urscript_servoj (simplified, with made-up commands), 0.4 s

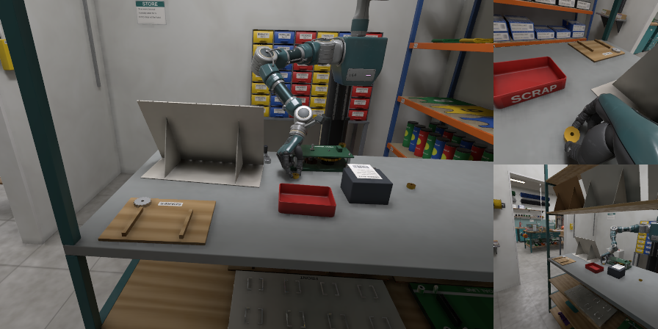R joints 80 63 -116 94 -154 51 -41, 592 -373 22, 37 21 -91, 49 -87 0, 11, tips 14 30 124, 15 65 125, 6 45 63, -10 43 56, -22 42 51. Torso joints 763. Base. Camera 1528 -601 455, -92 5 -39, 5 100 2
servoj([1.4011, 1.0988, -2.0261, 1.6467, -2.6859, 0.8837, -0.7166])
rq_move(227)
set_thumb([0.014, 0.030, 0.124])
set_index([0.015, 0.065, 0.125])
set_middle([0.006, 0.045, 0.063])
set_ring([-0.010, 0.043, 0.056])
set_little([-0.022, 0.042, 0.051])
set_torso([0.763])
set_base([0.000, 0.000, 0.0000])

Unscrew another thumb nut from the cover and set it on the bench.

servoj([1.3903, 1.0931, -2.0250, 1.6377, -2.6940, 0.8787, -0.7085])
rq_move(255)
set_thumb([0.015, 0.041, 0.121])
set_index([0.017, 0.054, 0.122])
